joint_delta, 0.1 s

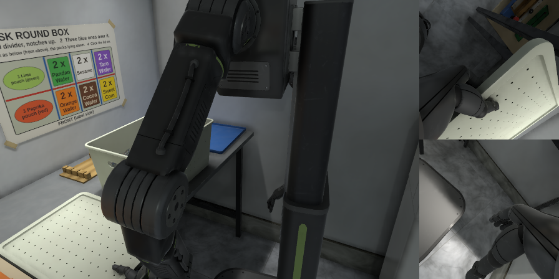R joints -42 5 6 51 -25 18 27, -40 -269 572, -21 0 -98, 98 0 -21, 81, tips 13 -10 103, 18 89 104, 3 90 105, -11 90 102, -24 88 86. L joints 9 52 -92 79 -75 -50 -35, 318 304 733, 98 -17 6, -6 1 100, 0, tips 13 -33 104, 18 -43 106, 3 -43 105, -11 -42 103, -24 -42 92. Torso joints 840. Base. Camera -92 710 1317, 31 -86 -41, -94 -33 -3

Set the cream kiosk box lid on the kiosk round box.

R500500500499500500500500t500500500i500500500m500500500r500500500l500500500 L494523505539483468496500t504469483i498518491m501506497r502507497l500501500 B500500500
